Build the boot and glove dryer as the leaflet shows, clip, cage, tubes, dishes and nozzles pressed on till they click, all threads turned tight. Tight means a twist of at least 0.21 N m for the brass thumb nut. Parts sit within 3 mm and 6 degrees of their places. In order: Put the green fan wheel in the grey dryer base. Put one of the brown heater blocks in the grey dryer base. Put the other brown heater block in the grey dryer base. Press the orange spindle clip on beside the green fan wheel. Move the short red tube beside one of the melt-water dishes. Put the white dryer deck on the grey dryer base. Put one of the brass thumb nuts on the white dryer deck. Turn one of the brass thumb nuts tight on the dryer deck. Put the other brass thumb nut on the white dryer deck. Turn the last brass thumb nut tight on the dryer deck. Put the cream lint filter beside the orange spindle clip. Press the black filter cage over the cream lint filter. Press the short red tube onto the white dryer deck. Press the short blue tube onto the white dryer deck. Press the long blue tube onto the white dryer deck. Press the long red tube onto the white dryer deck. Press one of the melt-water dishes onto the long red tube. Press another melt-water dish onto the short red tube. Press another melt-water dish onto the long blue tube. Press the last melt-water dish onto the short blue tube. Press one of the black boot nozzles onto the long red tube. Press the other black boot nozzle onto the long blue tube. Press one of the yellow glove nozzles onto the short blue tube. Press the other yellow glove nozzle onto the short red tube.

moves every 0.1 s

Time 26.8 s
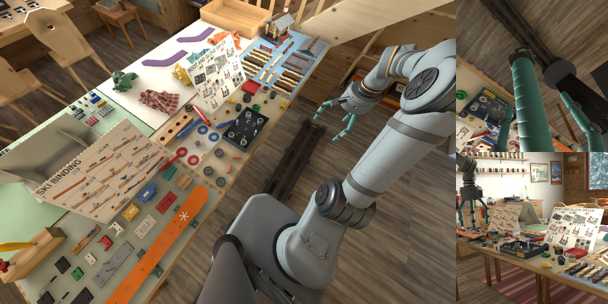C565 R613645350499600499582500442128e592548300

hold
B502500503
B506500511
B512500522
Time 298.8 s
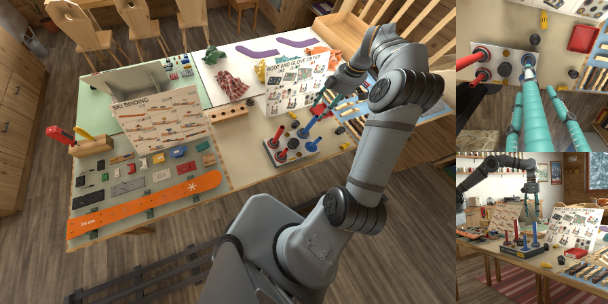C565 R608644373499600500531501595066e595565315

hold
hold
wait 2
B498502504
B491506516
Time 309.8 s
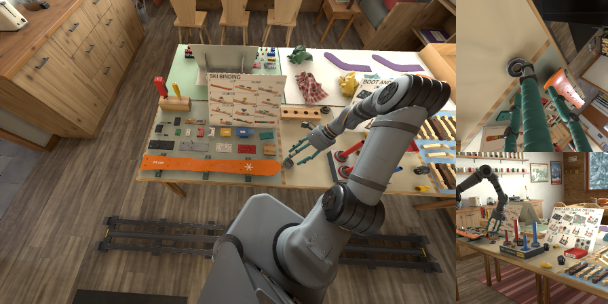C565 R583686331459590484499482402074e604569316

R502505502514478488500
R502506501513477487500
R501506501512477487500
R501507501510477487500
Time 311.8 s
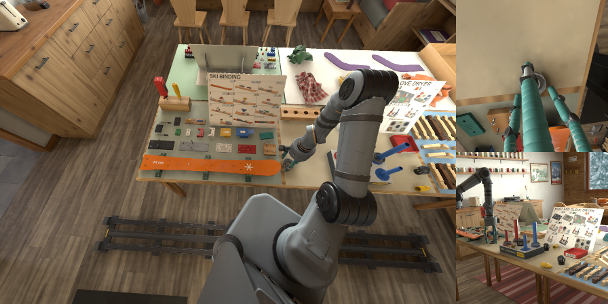C565 R584704330500600499558499419074e584571325

hold
hold
hold
hold
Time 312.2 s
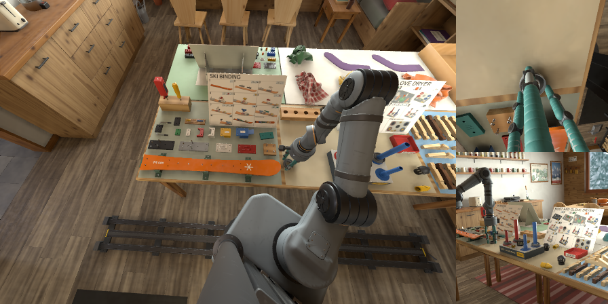C565 R584704330500600499558499418055e584571325

hold
hold
hold
R500498501
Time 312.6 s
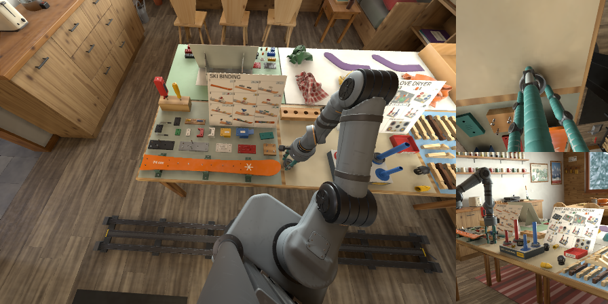C565 R584704330500600499558499418054e584571325

R500488501
R500475500
R500462499
R500453499
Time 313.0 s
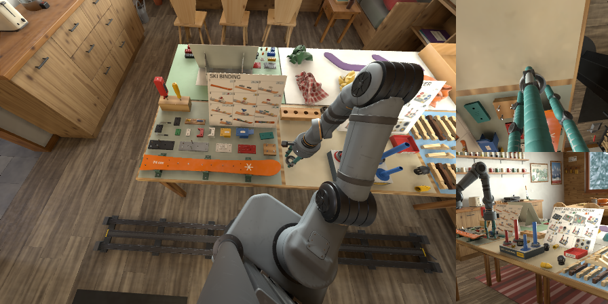C565 R584691330500600500558500419054e584562318

R500449499
R501449499
R501450499
R500453500
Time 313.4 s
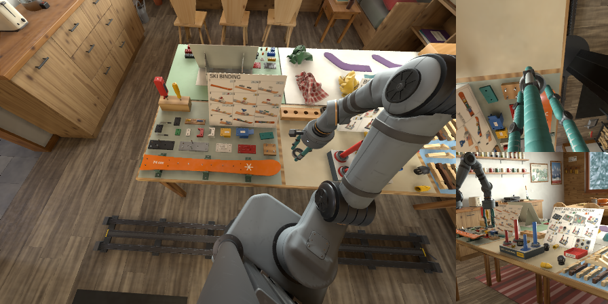C565 R585668330500600500558500419054e581546299

R500463500
R500475500
R500488500
hold
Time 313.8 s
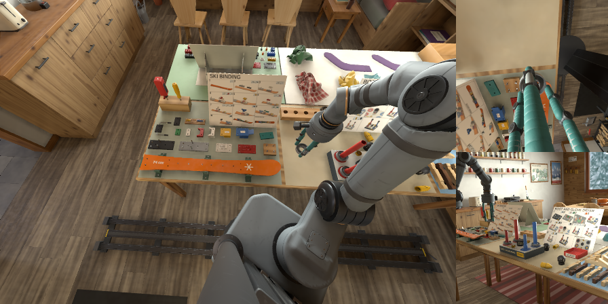C565 R585659330500600499558500419054e580542290

hold
hold
B501499499
B504494494
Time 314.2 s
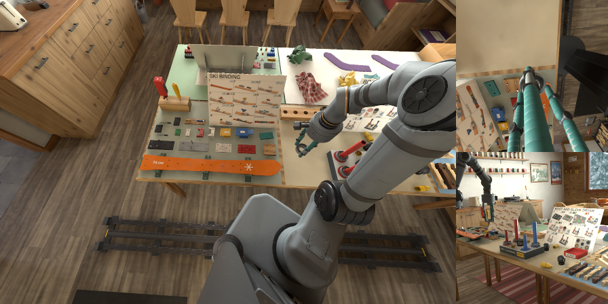C565 R585659330500600499558499419054e580542290

B509485484
B517475472
B524466462
B529458454
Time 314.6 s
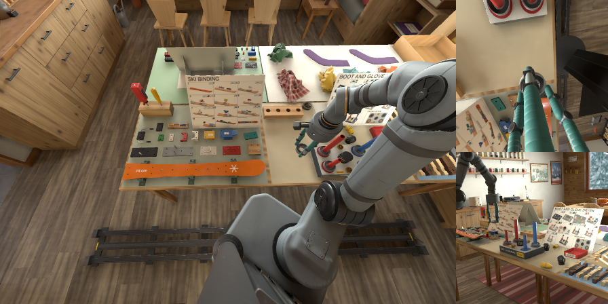C565 R585659330500600499558499419054e576542290

B535454449
B539453446
B541454445
B542458447
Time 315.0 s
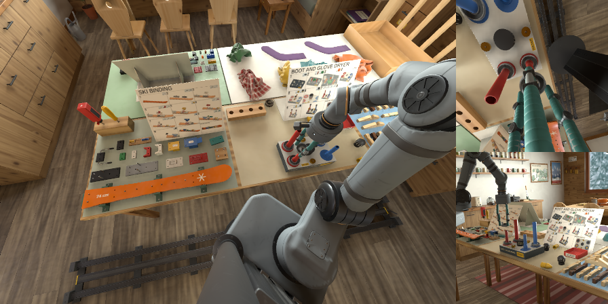C565 R584659330499600499558500418054e575542290

B539463451
B534469458
B528477467
B520485477
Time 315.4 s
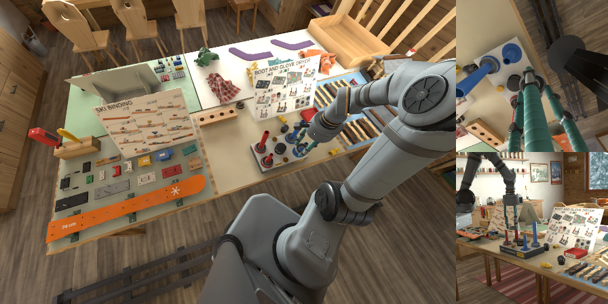C565 R584659330499600499558500418054e577542290

B510493488
hold
hold
R499499500500500499500
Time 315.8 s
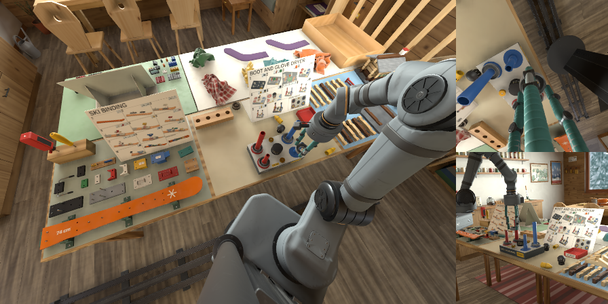C565 R585659330500600499558499419054e581542290

hold
hold
hold
hold
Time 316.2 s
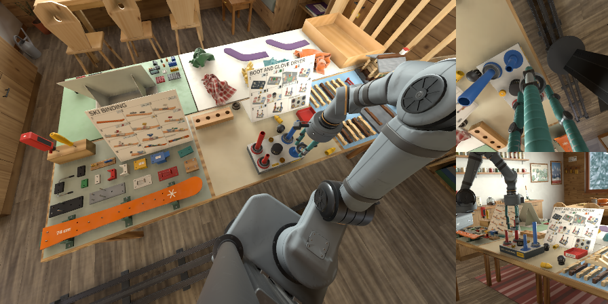C565 R585659330500600499558499419054e580542290

R504503507500498500500
R510507515500496500500
R515510522500494500500
R516510525501493499500
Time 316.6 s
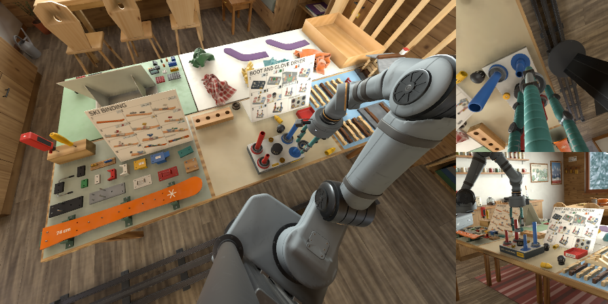C565 R589663337500600498564499423054e582545296

R513508521501494499500
R509506514501495499500
R505503507
hold
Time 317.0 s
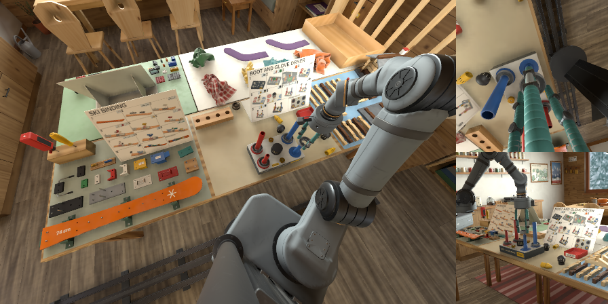C565 R592665343501600499568499427054e584549302

hold
hold
hold
hold
R499503501500500501500
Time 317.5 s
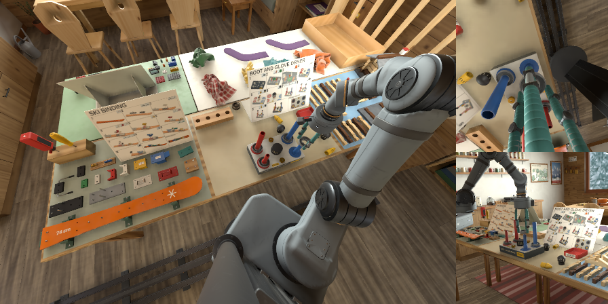C565 R592665343501600499568499427054e584548302

R498507501
R499506501
R499504500
R500504500
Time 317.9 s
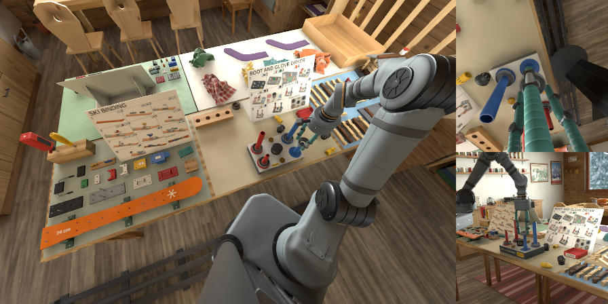C565 R592667343500600499568499427054e585550304

R500505500
hold
R500501500
hold
hold
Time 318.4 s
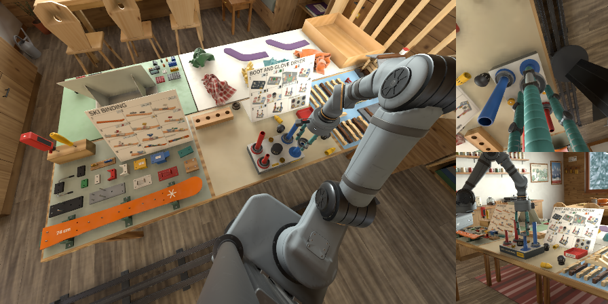C565 R592668343500600499568499427054e585550305

R500509500
R500519500
R500526500
R500529501
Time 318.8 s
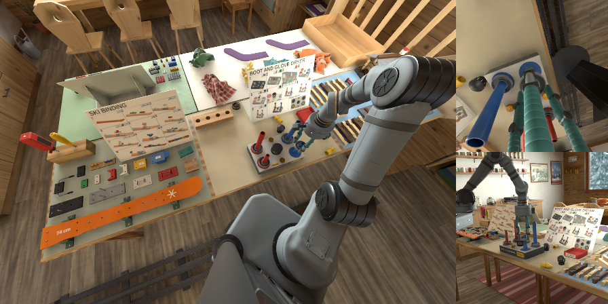C565 R592678343500600499568499427054e586554309

R500530501
R500529500
R500524500
R500517500
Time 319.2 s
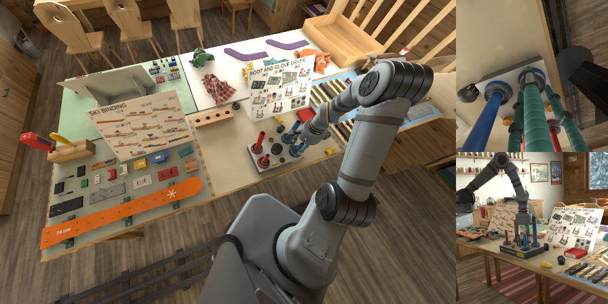C565 R592689343500600499568499427054e587562317

R500512500
R500509500
R500509501
R500508501
